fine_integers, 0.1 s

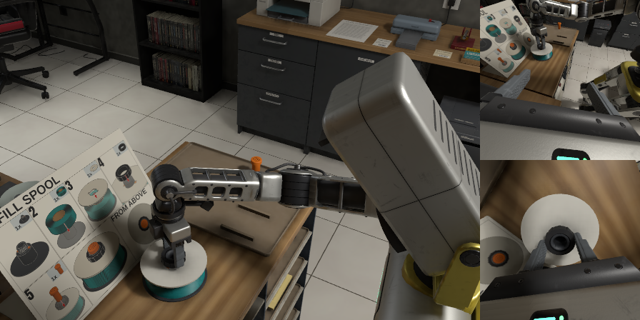R 558 -131 878, 0 0 -100, -81 59 0, 54. L 346 276 1072, 17 -88 -44, -98 -10 -18, 110. Base. Camera 143 504 1675, 30 -76 -58, -92 -38 2
55827,-13115,87769,-14186,28014,1,5358,34610,27576,107203,15872,-16047,11741,11000,0,0,0

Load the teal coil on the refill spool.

55834,-13122,87776,-14428,27890,1,6558,34610,27576,107203,15872,-16047,11741,11000,-17,0,-4
